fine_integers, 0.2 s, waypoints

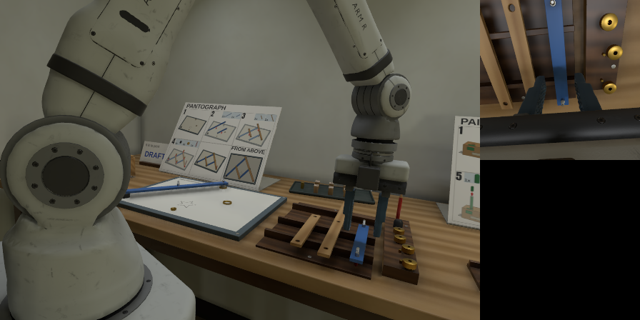R 466 -169 843, 0 0 -100, 33 -94 0, 38. Camera -25 -360 1038, 68 71 -18, 73 -68 5
46632,-16872,84257,-30940,-5318,21,3800

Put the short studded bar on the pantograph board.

46739,-16896,82607,-30973,-5296,17,3800
